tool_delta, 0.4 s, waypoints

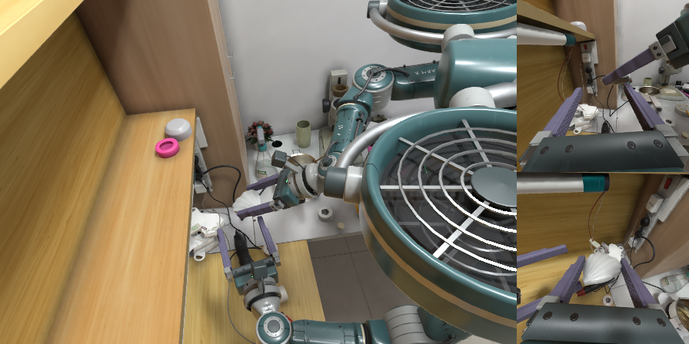R -92 559 472, -82 53 22, 26 0 97, 67. L -107 574 406, -28 0 96, 96 0 28, 80. Camera 852, -9 70 71, 99 12 0

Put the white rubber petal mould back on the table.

R469561514469501519496 L501466449500500500500
